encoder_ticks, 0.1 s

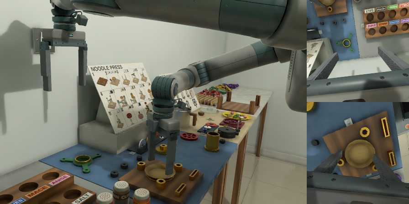R joints 67 6 -93 100 66 -89 36, 473 90 59, 0 0 -100, -85 52 0, 100. L joints 97 28 -92 66 -85 93 -144, 753 227 312, 0 0 -100, 4 100 0, 128. Torso joints 791. Base. Camera 151 808 449, 44 -87 -22, -89 -46 5
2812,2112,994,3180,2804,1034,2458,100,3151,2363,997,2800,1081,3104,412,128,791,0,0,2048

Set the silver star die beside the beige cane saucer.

2851,2165,999,3179,2844,1050,2332,60,3152,2362,997,2799,1081,3105,412,128,790,0,0,2048
